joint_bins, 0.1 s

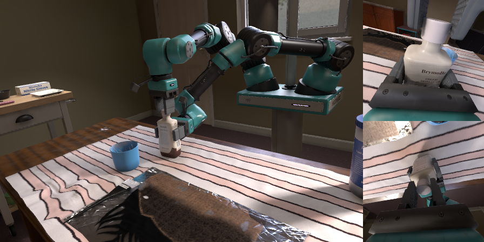R joints -15 74 32 -20 80 -159, 844 -81 179, 1 0 -100, -2 -100 0, 31. L joints -25 81 61 40 -63 137, 852 -80 93, 98 18 0, 18 -98 0, 69. Camera 1365 534 394, -66 -68 -31, -69 71 -10

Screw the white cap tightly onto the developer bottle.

127 125 134 127 124 130 63 128 128 129 128 128 128 172
